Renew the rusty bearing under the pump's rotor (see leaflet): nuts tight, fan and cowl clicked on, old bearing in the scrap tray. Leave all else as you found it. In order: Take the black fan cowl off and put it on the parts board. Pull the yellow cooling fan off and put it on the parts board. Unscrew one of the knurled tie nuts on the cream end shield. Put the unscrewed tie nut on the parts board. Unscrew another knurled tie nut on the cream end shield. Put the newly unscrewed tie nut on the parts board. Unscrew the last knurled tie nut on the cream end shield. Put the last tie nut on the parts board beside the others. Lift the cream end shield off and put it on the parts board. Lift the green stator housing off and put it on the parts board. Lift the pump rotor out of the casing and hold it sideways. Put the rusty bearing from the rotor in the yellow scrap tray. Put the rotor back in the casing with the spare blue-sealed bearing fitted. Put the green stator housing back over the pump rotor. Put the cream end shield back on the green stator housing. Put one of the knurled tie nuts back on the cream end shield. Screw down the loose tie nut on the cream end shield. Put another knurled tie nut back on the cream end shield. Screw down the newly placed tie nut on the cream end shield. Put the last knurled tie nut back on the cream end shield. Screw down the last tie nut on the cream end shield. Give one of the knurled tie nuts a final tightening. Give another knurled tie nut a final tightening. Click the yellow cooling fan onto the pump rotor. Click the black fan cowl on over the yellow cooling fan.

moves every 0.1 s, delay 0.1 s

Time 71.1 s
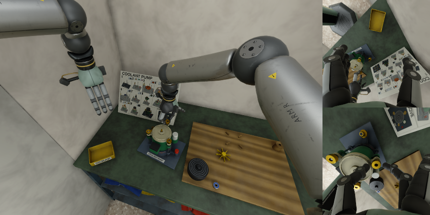C545 R508644374500600500576500564030t500475645i523603629m500523647r477602629e551536321 L435598362500600500448500585126t500576645i523426647m500426647r477426647e400511297 E499545

R502499498499548500500
R503500498499548500500
R502500499500548499500
R501499498500549499500
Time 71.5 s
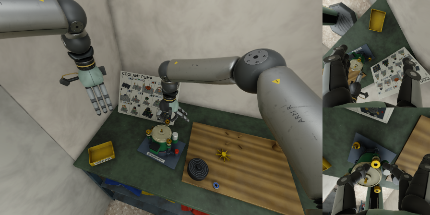C545 R508644374500600500600500499030t500475645i523603629m500523647r477602629e555543322 L435598362500600500448500585126t500576645i523426647m500426647r477426647e400511297 E499545

R501499497500548500500
R501500498500548500500
R501500499499548500500
R501500498499541500500
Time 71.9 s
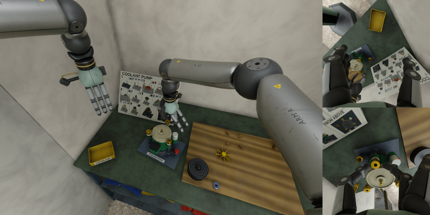C545 R508644374500600500574500433030t500475645i523603629m500523647r477602629e557548323 L435598362500600500448500585126t500576645i523426647m500426647r477426647e400511298 E499545

R501502498500522500500
R501504498
R501504498
R501503498
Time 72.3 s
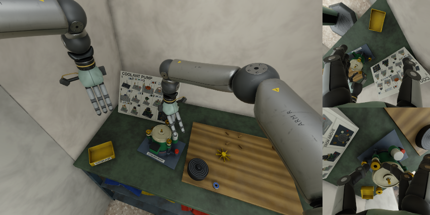C545 R508646374500600500551500414030t500475645i523603629m500523647r477602629e557551323 L435598362500600500448500585126t500576645i523426647m500426647r477426647e400511297 E499545

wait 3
Rt500503500m500497500
Rt500505500m500495500
Rm500495500
R501500499t500505500m500495500
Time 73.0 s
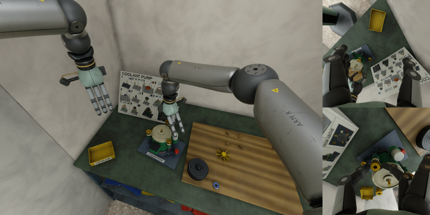C545 R508647374500600500552500415027t500477645i523603629m500521647r477602629e557552323 L435598362500600500448500585126t500576645i523426647m500426647r477426647e400511297 E499545

Rt500502499m500497499
Rt500505498i500497502m500493497r500496503
Rt500508497i500494505m500488495r500494505
Ri500494505m500488495r500494505
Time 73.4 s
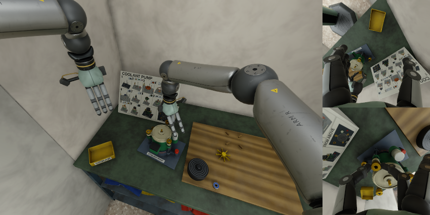C545 R508647374500600500552500415020t500479645i523602630m500517646r477601630e557552323 L435598362500600500448500585126t500576645i523426647m500426647r477426647e400511297 E499545

Rt500510497i500494505m500487496r500494505
Ri500494505m500488496r500494505
Ri500493505r500493505
Ri500493505r500493504
